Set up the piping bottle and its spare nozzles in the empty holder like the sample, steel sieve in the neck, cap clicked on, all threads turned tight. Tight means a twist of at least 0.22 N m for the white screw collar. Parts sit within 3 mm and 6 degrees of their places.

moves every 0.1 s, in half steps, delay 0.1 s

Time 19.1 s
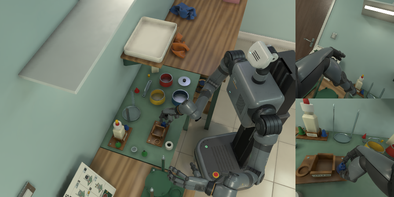C554 R513885479476592467428506569007t517530623i525562624m506544572r487540565e594868545 L528808374451531582585536538096t517513622i529394624m506393625r482393621e625862387

R502498498500514500500m500500497r500500497
R502498498500518500500m500500497r500500497
R502500498500516500500m500500497r500500497
R502500498500510500500
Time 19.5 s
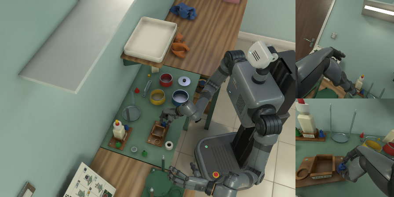C554 R513885479473592470435506576006t516530623i525562624m506544569r487540561e594869541 L528808374451531582585536538096t517513622i529394623m506393625r482393621e625862387

Rm500500497r500501497
R500500500
hold
Rm500501498r500501499
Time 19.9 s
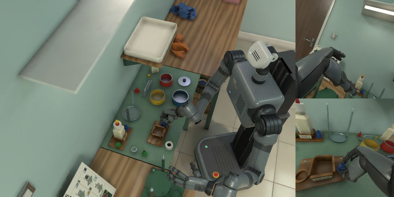C554 R513885479472591471438506578006t516530623i525562624m506544565r487541557e594869540 L528808374451531582585536538096t517513622i529394624m506393625r482393621e625862387

hold
Rt502506499i500494499
R500500500500502500500t501502500i500498500m500499501
Rt500499500i500501500r500499500
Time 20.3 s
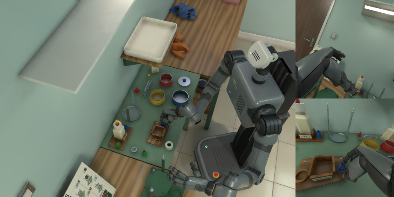C554 R513885479472592471438506578007t516530623i525562624m506545564r487542557e594869540 L528808374451531582585536538096t517513622i529394624m506393625r482393621e625862387

R500500500500502500500t500499500e496498502
R500496500500502500500t500498500i500502500e494498502
R502488502t500497500i500502500
R502476502500498500500t500494500i501506500m500500502r500500502
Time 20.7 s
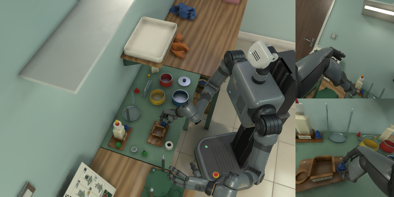C554 R513883479472591471439506579010t516528623i525565625m506544565r487541557e593869540 L528808374451531582585536538096t517513622i529394624m506393625r482393621e625862387

R498466498500492500500t500490500i501509500m500500505r500499505
R490460491502486500500i501509500m500500506r500499505
R477468479504476500500m500500506r500499506
R466478466506468498500m500500505r500500505
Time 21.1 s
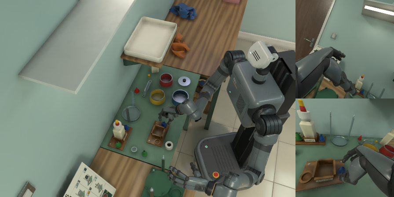C554 R511876476475592470431505572024t516519623i526574625m506544571r487540562e589868539 L528808374451531582585536538096t517513622i529394624m506393625r482393621e625862387

R460488458508464498500t501499501r500500504e452482498
R458490452508462498500t501499501m500500502e450480497
R459490450506462498500e450478491
R459488446506464498500
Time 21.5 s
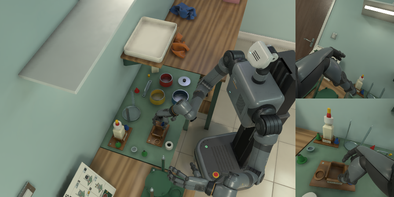C554 R502874466485594469414503551025t517517624i526575625m506543574r487540566e578863538 L528808374451531581585536538096t517513622i529394624m506393625r482393621e625862387

R459490444506464500500
R457496444506462500500
R457500446508462498500
R457500446508464498500
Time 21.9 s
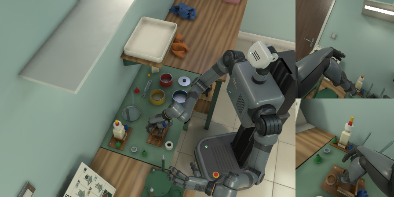C554 R493873454494596472403501525026t517517624i526575625m506543575r487540566e568858533 L528808374451531581585536538096t517513622i529394624m506393625r482393621e625862387

R461500448506464498500
R464500452504464498500
R468502458504470500500
R474506463504476500500
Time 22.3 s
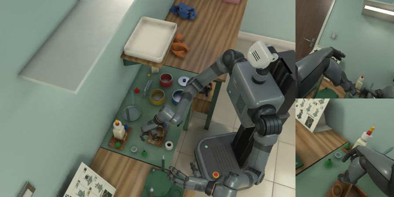C554 R487873445501597476400502502026t517517624i526575625m506543575r487540566e562852529 L528808374451531581585536538096t517513622i529394624m506393625r482393621e625862387

R481512471502482500500
R489516479502490500500
R497512490500496500500
R500504496
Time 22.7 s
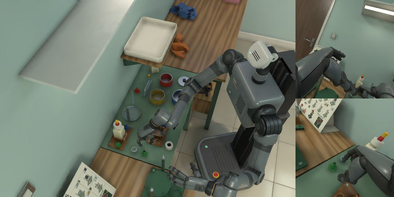C554 R483876440504598478400502491026t517517624i526575625m506543575r487540566e558849525 L528808374451531582585536538096t517513622i529394624m506393625r482393621e625862387

R500502500
hold
hold
hold
R495512484t500501500e484484497
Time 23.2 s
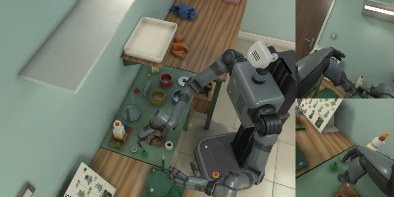C554 R483876439504597478400502491026t517517624i526575625m506543575r487540566e558849524 L528808374451531582585536538096t517513622i529394624m506393625r482393621e625862387

R488528467t500505499i500497500e477472489
R488540469t500503500i500499501e479474487
R495544476t500502500i500499500e486484491
R499536488t500505499i500495499m500500499r500500499
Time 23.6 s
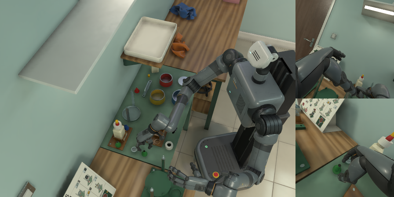C554 R481882434504597478400502491022t517520624i526574625m506543575r487540566e554844522 L527808374451531582585536538096t517513622i529394624m506393625r482393621e626862387

R500524494t500501500i500498500m500501500r500500501
R500512498t500504499i500495499m500500499r500500499
R500506500t500498501i500501501m500500501r500500501
hold
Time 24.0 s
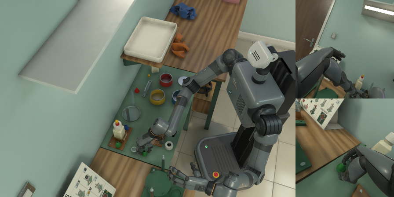C554 R481887432504597478400502491017t517523623i526570624m506544574r487540566e555844521 L528808374451531582585536538096t517513622i529394624m506393625r482393621e625862387

hold
R500500500t500499500
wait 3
Rt500507500i499493500
R500498500t500512500i499487500
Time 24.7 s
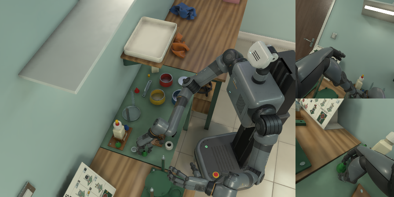C554 R481887432504597478400502491019t517522624i526570625m506544575r487540567e555844521 L528808374451531582585536538096t517513622i529394624m506393625r482393621e625862387

Rt500510500i499490500
Rt500505499i499494498m500500499r500500499
Rt501508498i499492497m500500497r500500497
Rt501511497i499489496
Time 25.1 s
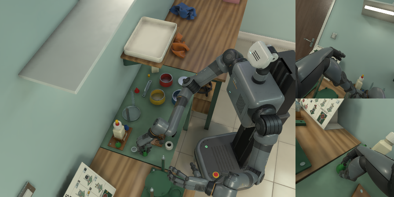C554 R481887432504597478400502491008t516529624i525562625m506544574r487540566e554844521 L528808374451531582585536538096t517513622i529394624m506393625r482393621e625862387

Ri499490497m500500497r500500497
Rt502511497i499489497m500500497r500500497
Rm500500497r500500497
Rm500500497r500500497
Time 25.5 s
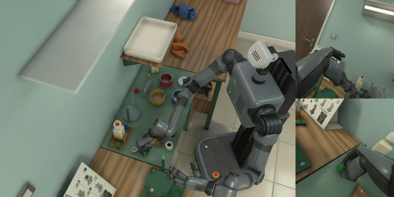C554 R481887432504597478400502491006t515530623i525562625m506544570r487540562e555844521 L528808374451531582585536538096t517513622i529394624m506393625r482393621e625862387

R500490502
R502476502i499489496m500500497r500500497
R513466513500508500500
R533462530500518500500t503510497m500500497r500501498
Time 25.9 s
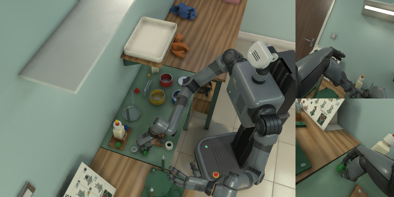C554 R482883433503597477400502494006t515530623i525562625m506544567r487540558e554844523 L527808374451531582585536538096t517513622i529394624m506393625r482393621e625862387

R554464547500526500500
R571470560500532500500e528534547
R571478560500532500500m500501498r500501499
R561484553500528498500
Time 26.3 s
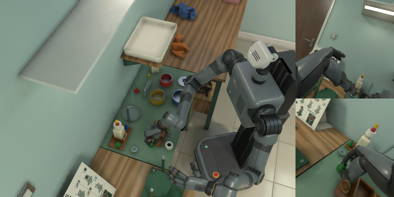C554 R495876445498597477401501515007t516530623i525562625m506544564r487541557e560851532 L528808374451531582586536537096t517513622i529394624m506393625r482393621e625862387

R544494536500522498500
R525508521502514498500
R511516511502508498500
hold
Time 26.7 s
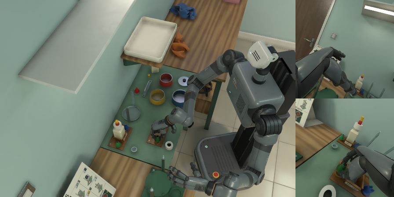C554 R501877450496597477404502526007t516530623i525562625m506545563r487542557e564854534 L528808374451531582585536538096t517513622i529394624m506393625r482393621e625862387

R502504500
hold
hold
Rt504511498r500501500
hold
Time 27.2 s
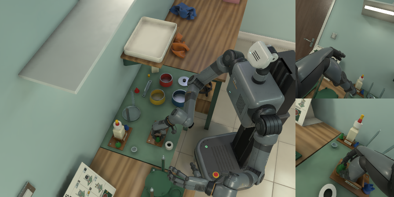C554 R501877450496597477404502527007t516530623i525562625m506545563r487542557e564855534 L528808374451531582585536538096t517513622i529394624m506393625r482393621e625862387

hold
R496514502502500502500
R494526502504500504500
R496526502
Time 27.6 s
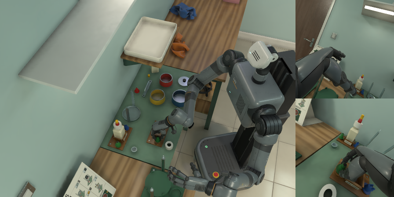C554 R501878450496597478404502527007t517529624i525562625m506545563r486543557e564855534 L528808374451531582585536538096t517513622i529394624m506393625r482393621e625862387

R498518502
R500512500
R500510500
R500510500
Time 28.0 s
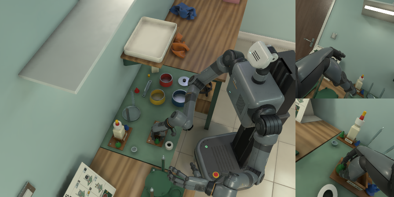C554 R500883451495598479404500527007t517529624i525562625m506545563r486543557e565855535 L528808374451531582585536538096t517513622i529394624m506393625r482393621e625862387

R500510500
hold
hold
R500502500
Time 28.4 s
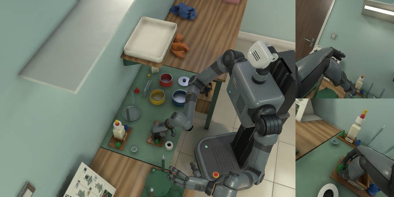C554 R500884451494598479404500527007t517529624i525562625m506545563r486543557e566856535 L528808374451531582585536538096t517513622i529394624m506393625r482393621e625862387

hold
Rt501509498i499492498
Rt501503499i500497499
R500502500500502500500t500499500i500501500
R500500500500504500500t500498500
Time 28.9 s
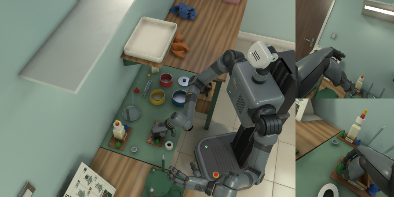C554 R501885451494598479404500527008t517529624i525563625m506545563r486543557e566856535 L528808374451531582585536538096t517513622i529394624m506393625r482393621e625862387

R500498500t500498500i500501500
R500488502500504502500t500497500i500502500e494494504
R502476508498504502500t500495500i500506500m500500502r500499501
R503464522498508504500t500490500i501511500m500500506r500499505
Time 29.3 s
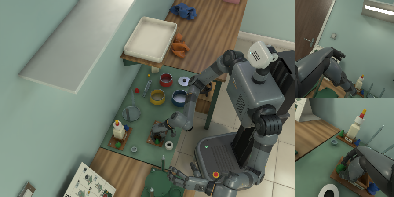C554 R501883451493598479404500530012t517526624i525565625m506545563r486543557e565855535 L528808374451531582585536538096t517513622i529394624m506393625r482393621e625862387

R504460536496514506500t500486500i501514500m500498507r500499505
R507458560494524508500t500487500i501514500m500499507r500499505
R508462587491530510500m500500505r500499505
R509470599489532511500m500501504r500499504e537514558
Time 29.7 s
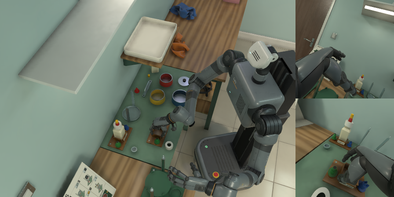C554 R501874461486596476409497542033t517512624i527581625m506543571r487541563e569857542 L528808374451531582585536538096t517513622i529394624m506393625r482393621e625862387

R509478605489534513500r500499503e541512560
R508484607491536512500m500500502e545510558
R508486607491536512500r500500501e549508557
R510488607491534512500e553506555
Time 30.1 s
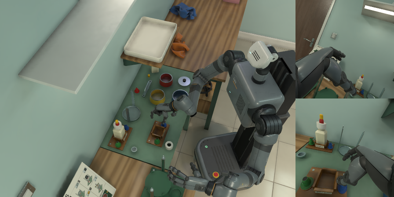C554 R502870481473593474421494561037t516510624i527583625m506544574r487540566e576859552 L528808374451531582586536537096t517513622i529394624m506393625r482393621e625862387

R510490609491532512500e553502553
R510490609493532512500e555500551
R508490607493532512500e556496547
R508490607493534512500e556494543
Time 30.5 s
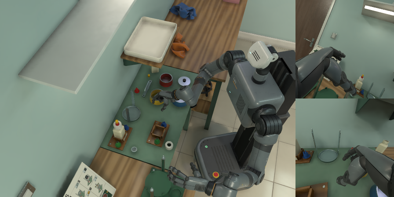C554 R504867507457587477442492581037t516509624i527583625m506544575r487540567e591860567 L528808374451531582586536537096t517513622i529394624m506393625r482393621e625862387

R508492607493534512500e556492539
R510492607491532512500e558492533
R511492605491532512500e557492529
R512490607493534512500e553492523
